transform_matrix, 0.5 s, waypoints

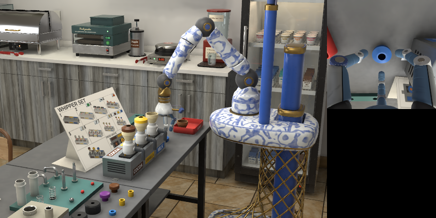R 418 225 56, 1 1 -100, 50 86 1, 71, tips 0 -43 146, 38 22 146, -38 22 146. Base. Camera -369 2273 818, 34 -89 -28, -93 -36 0
matrix: -0.863 0.505 0.010 0.418 0.505 0.863 0.005 0.225 -0.006 0.009 -1.000 0.056; gripper: 0.071; thumb: 0.000 -0.043 0.146; index: 0.038 0.022 0.146; middle: -0.038 0.022 0.146
base: 0.000 0.000 0.000

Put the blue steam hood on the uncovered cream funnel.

matrix: -0.861 0.509 0.006 0.421 0.509 0.861 0.009 0.226 -0.001 0.011 -1.000 0.023; gripper: 0.072; index: 0.039 0.023 0.146
